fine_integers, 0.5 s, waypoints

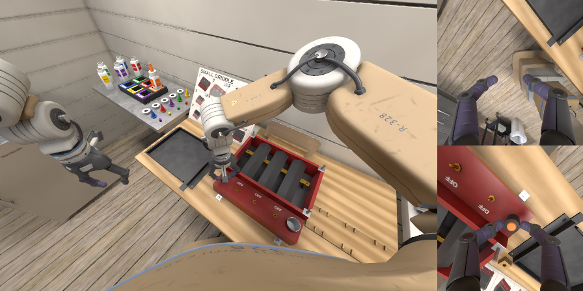R 355 -76 937, -3 -11 -99, 9 99 -11, 29, tips 0 -21 145, 0 25 147. L 330 271 1051, 0 0 -100, -1 -100 0, 45, tips 0 31 146, 0 -30 147. Base. Camera 93 -10 1457, 63 -10 -77, -15 -99 0
35461,-7598,93711,-1400,-31087,1674,2937,0,-2059,14527,0,2538,14660,33015,27052,105073,-31392,97,-5,4509,0,3132,14592,0,-3037,14667,0,0,0

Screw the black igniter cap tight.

35436,-7628,94032,15484,-27663,1700,2811,0,-2223,14527,0,2349,14625,33025,27031,105083,-31384,94,-14,4549,0,3141,14590,0,-3086,14658,9,0,0
